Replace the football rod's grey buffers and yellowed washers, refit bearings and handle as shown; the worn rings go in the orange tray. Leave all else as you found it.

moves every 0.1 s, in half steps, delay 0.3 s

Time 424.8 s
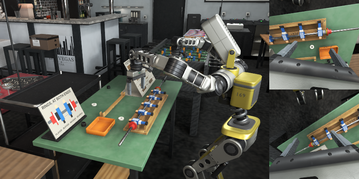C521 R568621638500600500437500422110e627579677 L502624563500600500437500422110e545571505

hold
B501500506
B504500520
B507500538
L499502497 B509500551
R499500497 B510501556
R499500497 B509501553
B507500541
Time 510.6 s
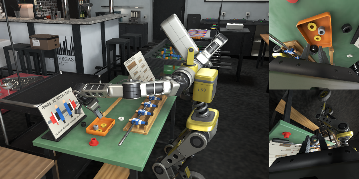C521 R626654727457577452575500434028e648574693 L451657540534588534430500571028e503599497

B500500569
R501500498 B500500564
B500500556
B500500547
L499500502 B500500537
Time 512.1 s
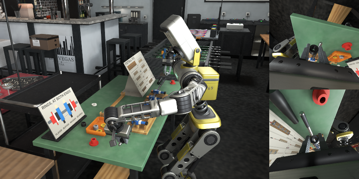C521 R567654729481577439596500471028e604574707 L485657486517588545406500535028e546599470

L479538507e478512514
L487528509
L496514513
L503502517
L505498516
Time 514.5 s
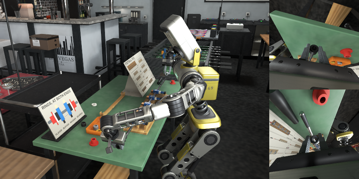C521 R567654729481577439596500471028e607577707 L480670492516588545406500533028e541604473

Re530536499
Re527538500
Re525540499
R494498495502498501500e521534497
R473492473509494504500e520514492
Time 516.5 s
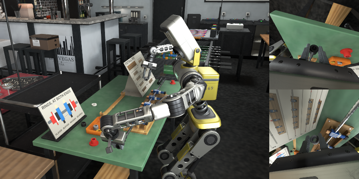C521 R516646674476594478593529521028e590594719 L480669492516588545406500533028e541604473

R447498431519486512500e349590472
R442496420521484512500e345550448
R432498408523480512500e341530424
R429498400527478513500e354502412
R430500398526478515500e380468409
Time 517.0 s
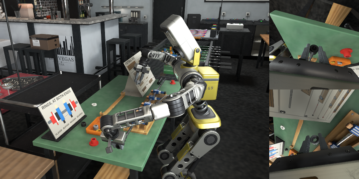C521 R500645654468594491585533541028e548618715 L480670492516588545406500533028e541604473

R432500399528478516500e399450407
R431502401530476517500e413446397
R432504399531474518500e427460390
R432504397531472518500e440470386
R432512397527476513500
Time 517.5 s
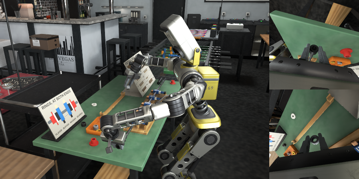C521 R481645627456589509571529565028e516610689 L480670492516588545406500533028e541604473

R433514396520482510500
R438520396516484508500
R440524396515482510500
R444534396519482512500
R449542396522480511500
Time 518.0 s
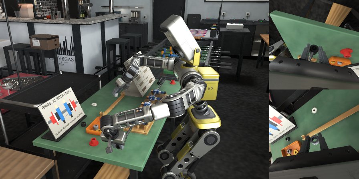C521 R462647599442579520553517583028e503606656 L480669492516588545406500533028e541604473

R456542404520480510500
R464540420518484509500
R473532442513488506500
R484522461507490504500
R490514479504494502500
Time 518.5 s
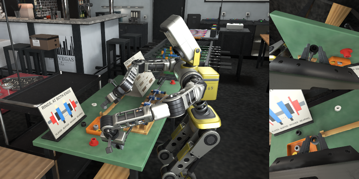C521 R448655573431568525537504593028e506610625 L480670492516588545406500533028e541604473

hold
hold
hold
hold
hold
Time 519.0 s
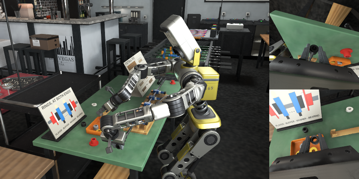C521 R445659565427564525532500595028e509612619 L480670492516588545406500533028e541604473

R499502502
hold
R500502500
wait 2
R500522500
R499546502
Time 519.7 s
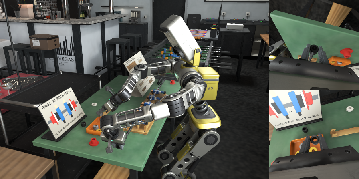C521 R445659565427564525532500595028e509612619 L480670492516588545406500533028e541604473

R499552502
R500548500
R503540499
R501528498
R500516500
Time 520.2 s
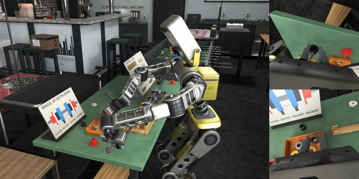C521 R445670566427564525532500595028e510618618 L480669492516588545406500533028e541604473

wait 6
R500500500500500500511
hold
hold
hold
hold
hold
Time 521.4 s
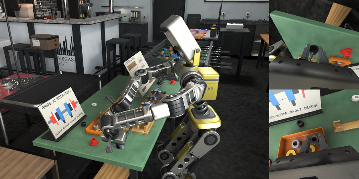C521 R445674566427564525532500595028e510620617 L480670492516588545406500533028e541604473

hold
hold
R500484500 L505500516
R498454499 L514500543
R486442497501490498500 L524500570
R464456491500470496500 L531500587e521488490
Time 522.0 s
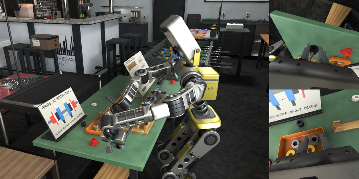C521 R445673566427564525532500595039e510620617 L480670493516588545406500533028e541604473

R445476489499452493517 L533498595
R436486484500440491500 L533498596
R437490482500438491500 L533500596
R441492484499442493500 L533500596e494494504
R453494488500454496500 L533498595e487486509
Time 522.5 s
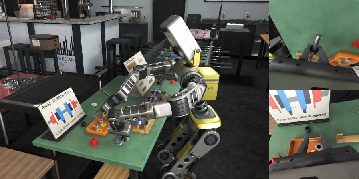C521 R436663564426567506507499600056e506613626 L487670514516588545406500533028e546602471

R466496492498470499500 L531500591
R483498494498482499500 L524500572
R492500498 L516498548
L511500528
L506500519
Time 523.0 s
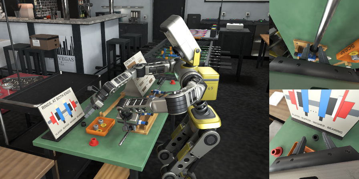C521 R423661560433571476466500594056e505615629 L496670540516588545406500533028e541600473

L505500513
hold
hold
hold
hold
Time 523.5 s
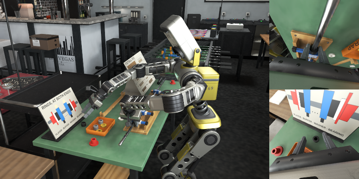C521 R423661560434571474464500593056e505615629 L498670546516588545405500533028e540599474

R502498501
hold
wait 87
R490524497500500500492
R481548493
R484556492
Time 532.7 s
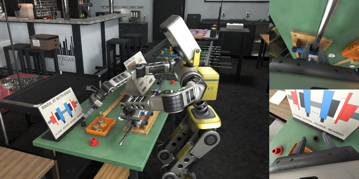C521 R423661560434571475464500593056e505615629 L498670546516588545406500533028e540599474

R488550496
R494542499
R500530500
R500514500
R499504502
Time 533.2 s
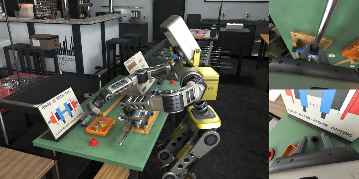C521 R419674559434571475464500593048e510623619 L498670546516588545406500533028e540599474

hold
R499500502500500500460
R500500500500500500460
R502500501500500500460
hold
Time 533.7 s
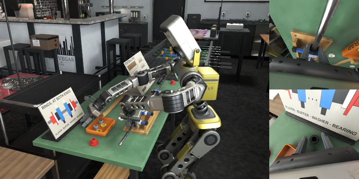C521 R419676559434571475464500593040e510624618 L498670546516588545406500533028e540599474

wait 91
L500500500500500500500
hold
hold
hold
hold
hold
hold
hold
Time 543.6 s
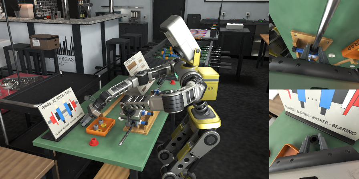C521 R419676559434571475464500593028e510624618 L498670546516588545405500533028e540599474

L500500500500500500511
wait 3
R500494500
R504470504
R512450512498502499500
R527452527495508493500
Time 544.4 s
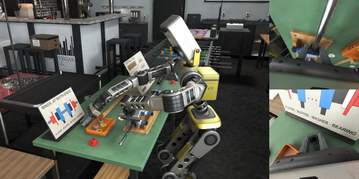C521 R419676559434571475464500593028e510623619 L498670546516588545405500533039e540599474

R543462539490512488500
R554462549487516485500
R567456562485520481500
R577450574481524480500
R583450581481524480500
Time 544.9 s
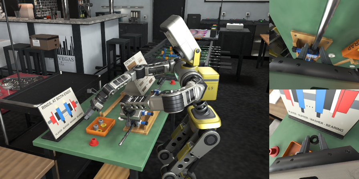C521 R427664565436573475471507595028e503615640 L498670546516588545405500533039e540599474

R584456584483522480500 L499494497
R584464586485520481500 L495472487
R584472591487520482500 L491454482
R583478594486518484500e545490603 L487452494491500505500
R582484596487520482500e552490597 L484464514476500508523
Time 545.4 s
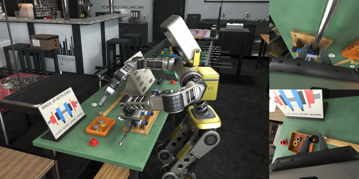C521 R448652586443578475493526596028e506609670 L498668545516588545406500533039e541599474

R581486598482526478500e562500595 L473482545458500513500
R581490598478530473500e576504598 L466498564444500519500
R580494600476532472500e588504593 L469502567437500523500
R580494600475530474500e604504587 L473500560436500522500
R579496597477528475500 L471500559436500522500
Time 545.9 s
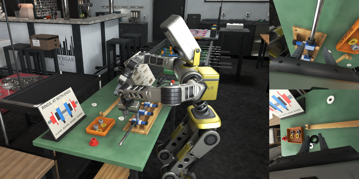C521 R471646612451583474519540590028e523608698 L493659550508597523405500533062e530587486

R578500599478528476500 L471500564436500522500e450466687
R578500599480528477500 L471502564436500522500e469488692
R578500599480526477500 L472500562437502523500e485518680
R578502599479524479500 L474502561446502520500e490550647
R577502601479524479500 L478502558456502516500e493568613
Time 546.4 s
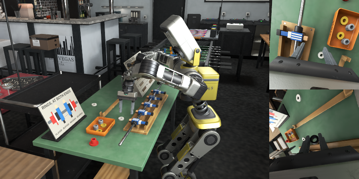C521 R493645640462587467552549570028e556609719 L484660567488592463405501532062e514575533

R576502598479526479500 L485502544470502512500e498560577
R576502600479526479500 L491502527480500508500
R576504600478528476500e617508466 L495500511491500505500
R575506602478528476500
R575506602477530475500 L498500499
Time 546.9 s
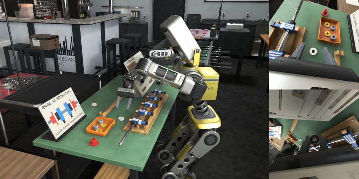C521 R514646667470586459576548545028e599608719 L479660581476566429405500532062e513589561

R576506603477530475500
R575508602477530475500e545494471
R572510603480528477500e530496479
R571512604485522481500e514496489
R570516606487516485500e504494497
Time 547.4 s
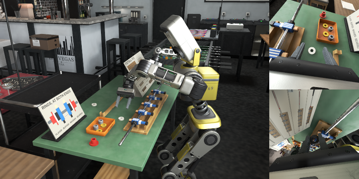C521 R535647694476582448593535512028e620608709 L478660582475564428405500533062e513590562

R568520607487516487500e493496505
R565524608487518485500e480486513
R559530607486520484500e461478525
R553534604485522481500e440476535
R546532596487522482500e427482540
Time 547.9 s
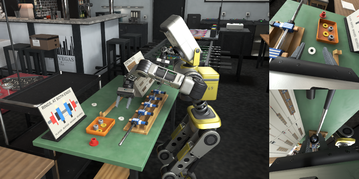C521 R554651722478577440597520489028e620607708 L478660582475564428405500533062e513589562

R540528582487518485500e424508536
R529520559492512489500
R517514537496508494500
R506508519
R501502507
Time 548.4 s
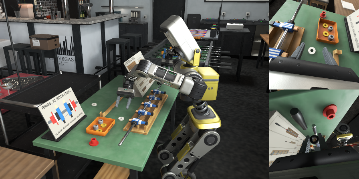C521 R567659747477571433595503470028e603606717 L478660582475564428405500533062e513589562

R500500500501500498500
R500500500
hold
R499506502 L499506497500500500492
R500524500 L496532489e487532487
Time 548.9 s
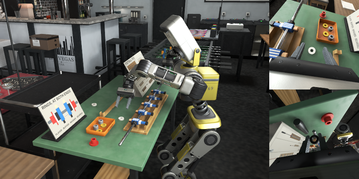C521 R569660750477571433595500468028e600607718 L478660582475564428405500533062e513589562

R500542500 L494556481e480550481
R498544499 L494562481e487546491
R497538496500500500500 L495556488e491544496
R496522489 L500546496e492544498
R495506484 L501532498e495532497
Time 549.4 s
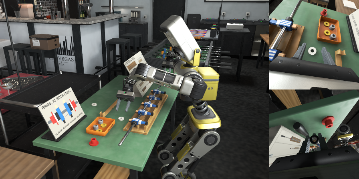C521 R569666750477571433595500467028e598610719 L477668579475564428405500532054e510597559

R497500483 L500516500500500500500
R495500487
R495498491
hold
hold
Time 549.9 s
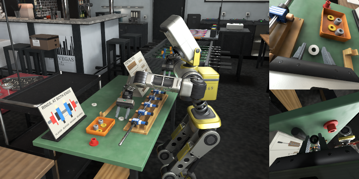C521 R567671746477571433595500467028e602609718 L477677578475564427405500532054e509604559

L500500500500500500460
L500500500500500500460
L500500500500500500460
L500500500500500500490
L500500500500500500490
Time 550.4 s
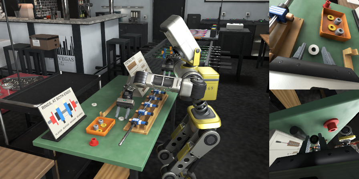C521 R567670746477571433595500467028e602609718 L477677578475564428405500532035e509604559

L500500500500500500490
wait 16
R491500473 L498472495
R480500441 L494446486504500497500
R473498420 L484436461521498493500
R469500409e554484473 L476440437538498487500
R469498404e550488471 L475450416543500486500
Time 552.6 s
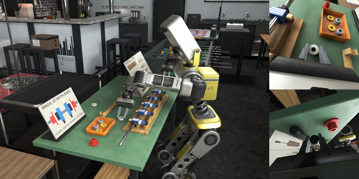C521 R565671742477571433595500467028e608607715 L476673577475564428405500533034e509600556

R467498404e543486472 L480462405541500485500
R467500404e530490479 L487476400546500483500
R467500405e521490484 L495488397554500482500
R467498405e515490487 L499496394556500481500
R467498404e512492490 L499500394554500482500
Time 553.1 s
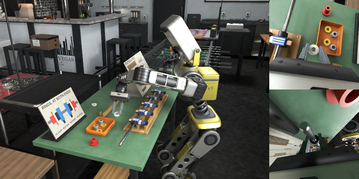C521 R557670717477571433595500467028e620603708 L471659557485588455405500532034e512588516

R469500404e511494492 L501502394551498483500
R468500406e501496498 L504506393549500482500
R470500412 L506506394552500481500
R473500420 L509504395554500482500
R481500444 L517504394547500485500e530528470
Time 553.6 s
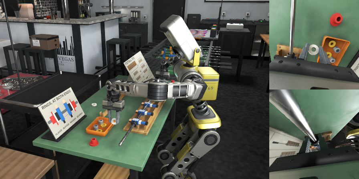C521 R548670690477571433595500467028e622600706 L471659528501600504405500532034e530597482

R487498467 L520504396540500486500
R493500479 L525502410535502488500
R495500484e499506502 L526504426532502489500
R497500492 L519504447524500492500
L513502469514500494500
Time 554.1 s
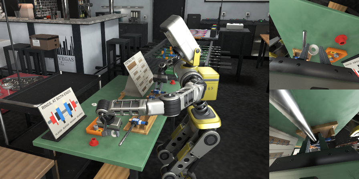C521 R542670674477571433594500467028e619599708 L474660499516587547405500532034e538606475

L507500486
hold
L500500500500500500500
hold
hold
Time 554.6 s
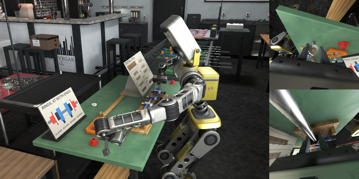C521 R542670673477571433595500467028e619600708 L479660489521577560405500532034e536609476

hold
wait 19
L500522500
L502544501
L503546504
L502534505
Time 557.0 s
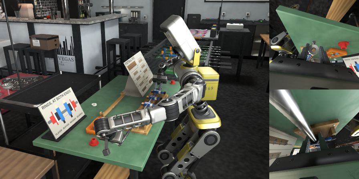C521 R542670673477571433595500467028e619600708 L479662489521577561405500532034e536610476

L504518511
L505506516
L507500517
L505500516
hold
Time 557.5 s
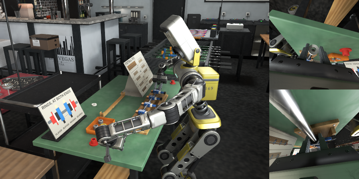C521 R542670673477571433595500467028e619600708 L480670491521577561405500532034e537613476

L501500503
hold
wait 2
R500500500500500500511
hold
hold
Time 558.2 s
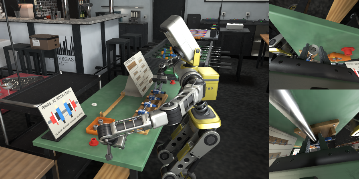C521 R542670673477571433595500467028e619600708 L480670494521577561405500532034e538613475

hold
R501496503 L502500505
R505474513 L511500532e512490488
R505448522502500501500 L522500564e525488481
R490432506510494503500 L530500588e530490479
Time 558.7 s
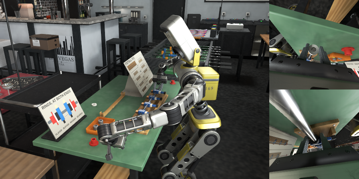C521 R542670673477571433595500467039e619599708 L480670494521577561405500532034e539613474

R467428481521488506523 L534500599
R441434457530482508500 L535500605
R420444445533480510500 L535500605
R407462445535480511500e374514565 L534500599
R404476450537478511500e346536562 L530500593
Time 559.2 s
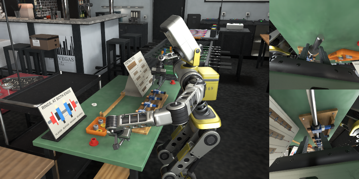C521 R536653671479579443597508476062e618596708 L488670517521577560405500532034e546611470

R408484457539478512500e333546545 L524500570
R412490461538480514500 L514500543
R416492463536480513500 L508500529
R410492462539480512500e321566469 L506500523
R400494459540478513500e329538444 L505500516
